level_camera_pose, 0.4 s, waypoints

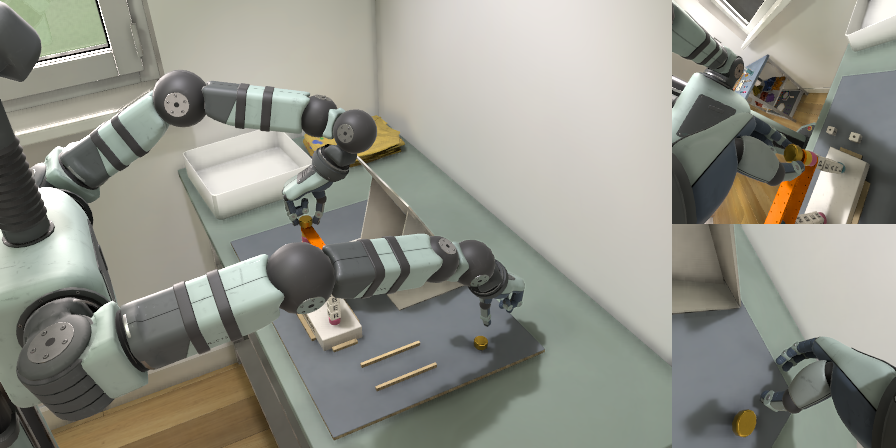R 226 816 844, 0 100 0, 76 0 65, 39, tips 12 13 105, 20 65 105, 5 65 105, -8 34 55. L -103 670 955, -1 100 0, 100 1 -1, 13, tips 13 -21 104, 13 -57 106, 6 -37 57, -8 -35 51. Base. Camera 1629, -4 58 81, 100 7 0
R556704461500600500576500565039t500500500i500500500m500500500r500500500 L474667489499600500600501499013t500500500i500500500m500500500r500500500 B500500500

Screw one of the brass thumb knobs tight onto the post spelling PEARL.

L475667489500600499595500531020t500505500i500495499m500500501
